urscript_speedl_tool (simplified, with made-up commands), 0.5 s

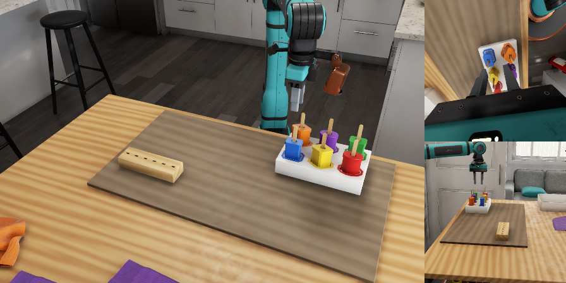R 208 560 936, 0 100 -1, 43 0 90, 35. Camera 1652, -2 59 81, 100 4 0

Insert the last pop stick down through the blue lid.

speedl(in_tool([0.062, 0.141, -0.058, 0.00, 0.01, 0.00]), a=5)
rq_move(0)
